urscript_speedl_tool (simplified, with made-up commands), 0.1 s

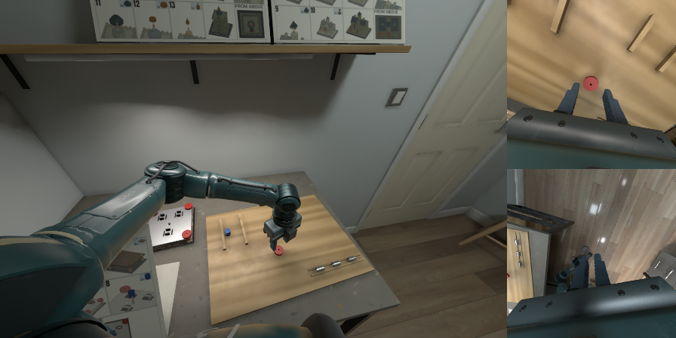R 526 310 0, 1 100 0, 65 -1 -76, 12. L 88 528 320, 0 100 0, 85 0 52, 44. Base. Camera 591, 0 58 82, 100 0 0

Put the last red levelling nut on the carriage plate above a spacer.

right: speedl(in_tool([0.000, 0.000, 0.000, 0.00, 0.00, 0.00]), a=5)
right: rq_move(227)
left: speedl(in_tool([-0.009, -0.005, 0.100, 0.00, 0.00, 0.00]), a=5)
left: rq_move(153)
set_base([0.000, 0.000, 0.00])
